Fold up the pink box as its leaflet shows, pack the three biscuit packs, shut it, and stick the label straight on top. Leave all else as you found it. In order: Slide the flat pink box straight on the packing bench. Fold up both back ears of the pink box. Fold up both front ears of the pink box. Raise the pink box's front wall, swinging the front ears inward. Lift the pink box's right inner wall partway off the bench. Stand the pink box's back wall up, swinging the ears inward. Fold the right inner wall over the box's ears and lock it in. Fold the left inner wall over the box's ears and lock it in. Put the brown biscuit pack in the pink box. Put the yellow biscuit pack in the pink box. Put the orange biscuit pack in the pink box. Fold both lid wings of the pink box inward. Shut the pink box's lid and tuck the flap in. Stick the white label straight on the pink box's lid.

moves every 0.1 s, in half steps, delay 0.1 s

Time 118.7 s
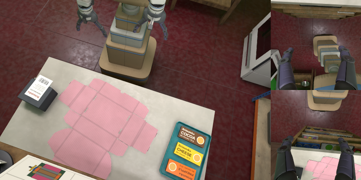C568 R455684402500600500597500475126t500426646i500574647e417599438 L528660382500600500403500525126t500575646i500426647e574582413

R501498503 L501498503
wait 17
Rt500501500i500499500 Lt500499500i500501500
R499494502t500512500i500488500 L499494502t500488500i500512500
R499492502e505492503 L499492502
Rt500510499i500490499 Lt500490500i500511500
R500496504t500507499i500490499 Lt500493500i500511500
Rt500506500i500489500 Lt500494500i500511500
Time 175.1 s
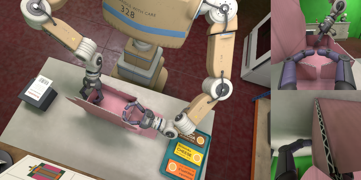C568 R458709314492581442594486469010t500484627i500510630e419621371 L498694300408504539539499592005t500511629i500489630e593657315

R497498505503504504500i500480486
R496498507i500479484e509494495
Rt500508496i500479484
R497496505500500500500t500509496i500478483
hold
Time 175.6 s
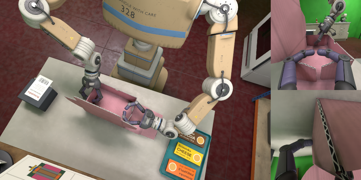C568 R457709314491581442594487468007t500485628i500509631e420621371 L498694300408504539539499592005t500511629i500490630e593657315

Rt500509496i500478482
L501502507500500500500
L500482513496502500500t500501500i500499500
L497460521486506502500t500504501i500496501
L482456523467512504500t500505501i500495501
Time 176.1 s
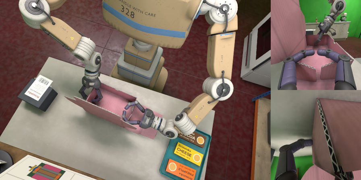C568 R457709314490581442594488468007t500485628i500509631e420620370 L498694301408505540540500592006t500511629i500489630e595657315

Rt500508497i500480484 L468470520451516505500
Rt500509496i500479483 L460482518443520503500t500502500
Rt500510495i500478481 L461486516441520502500
L462484519439522501500
R501498503 L462484519438522503500
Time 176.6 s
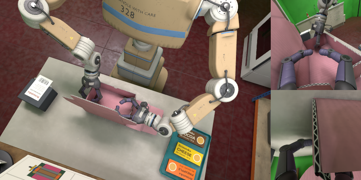C568 R457709314491581442594488468006t500485629i500508630e420620371 L490687305414521547551537577015t500516630i500485631e592647310

L463486517438520503500e465446481
L462488519441520502500
L459486520441520502500
L456488521441520502500t500494500i500506500
L446488525441520502500
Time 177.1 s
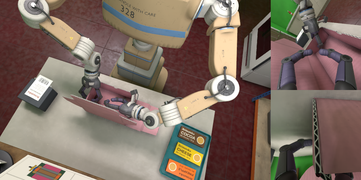C568 R457709314491581442594488468006t500485628i500507630e420620371 L480685309422545545561570536015t500516630i500485631e584634305

L435490528441518502500t500495500
L418492531443518503500t500496500i500506500
L407494535445518502500i500506500
Rt500509496i500479481 L399496538448516501500t500497500e392464534
L405500536453514501500t500496500i500503499e398470544
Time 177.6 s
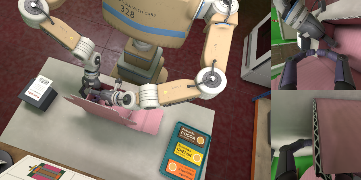C568 R457709315491581442594488468006t500485628i500507630e420620371 L461684316428563530561578485000t500509630i500493631e565625307

L431514527465510503500t500497498i500506496e423492538
L463528516479506501500t500498498i500505497
L489534508
L501530503
L506528501
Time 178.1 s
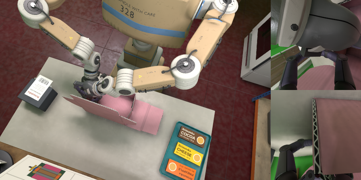C568 R457709315491581442594487468005t500485628i500507630e420620371 L446689321430569518559570460000t500508630i500495631e548623315

Rt500507497i500484486 L509534500t500501500i500504498
Rt500502499i500495496 L508536502
R503496504t500499500i500502500 L508538502
R501496503t500497500i500504501 L506536501t500505501i500506498
R501496503t500495500i500506500 L506538501i500506498
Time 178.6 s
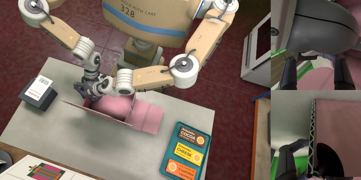C568 R457709315491581442594487468006t500484629i500506630e419621371 L446691321430570517559569459000t500503628i500491631e547624315

R499498502t500494501i500512500 Li500506498
R499498502t500498501i500509500 L505532503t500506501i500506498
Rt500502500 L505512504t500507502i500506499
Rt500503500 L505490504i500505499
L510466503507500508500t500509502i500500499
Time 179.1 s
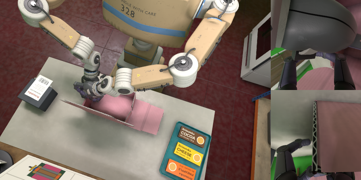C568 R456709315491581442594487468022t500479630i500518630e419621371 L446691320432571516561568459000t500503627i500491630e547623316

R501494503 L526450497508500511500t500511502i500491501
L557456488513500511500t500512501i500487501
L584476479517502511500i500489501e590504457
L598490472520502510500t500504500i500494500e603514461
L595494473520502510500t500501500i500498500e603516472
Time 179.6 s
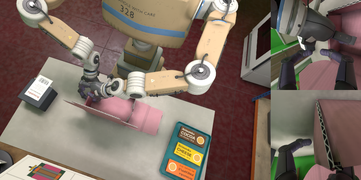C568 R456709315491581442594487468020t500481630i500518631e419620371 L456683318427565522556575465021t500520630i500483631e561621308

L593494474520502510500t500499500e594516481
L590496475518504509500
L579496479514504507500i500501500
L561498485511502505500t500499500
L532496493t500499500
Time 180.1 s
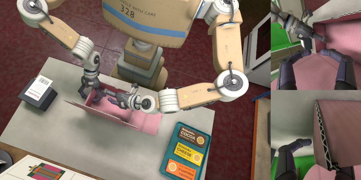C568 R456709315491581442594487468020t500481630i500518631e419620371 L480682311423555532549583476023t500520630i500481631e586625303

Li500501500
hold
hold
hold
L499498502502500501500
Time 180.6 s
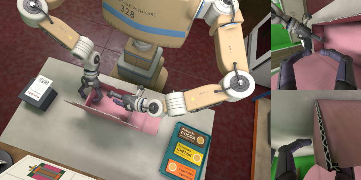C568 R456709315491581442594487468020t500481630i500518631e419620371 L484682310422553534548585478021t500519630i500482631e590625304

R500498504
L501496503500500500500
L501496503
hold
hold
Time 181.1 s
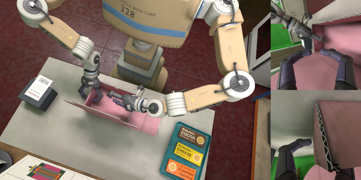C568 R456709315491581442594487468020t500481630i500518631e419620371 L484682310422553534548585478021t500519630i500482631e590625304

R499496502500498500500t500505500i500495500
hold
R500498500500496500500i500495500
R500498500500496500500t500503500i500495500
R500498500500496500500i500495500
R500498500500496500500t500503500i500495500
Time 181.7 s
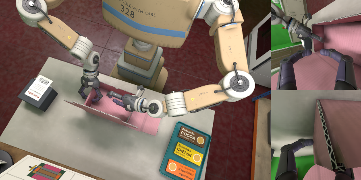C568 R456709315493581442595487470010t500486630i500513631e418620372 L484682310422553534548585478021t500519630i500482631e590625304

R499498502500496500500t500501499i500496498
R499498502500496500500t500506496i500489493
Rt500510492i500482487
Rt500512492i500481487
Rt500513492i500480487
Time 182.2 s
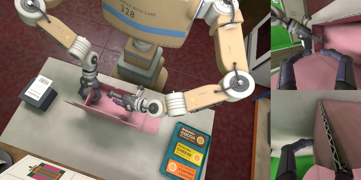C568 R456709315494581442596487473005t500488629i500509630e417620373 L484682310422553534548585478021t500519630i500482631e590625304

hold
L496498503t500496500i500505500
L475500510495498497500
L447500517489496495500t500496500i500505500
L424500523486496493500t500497500i500505500
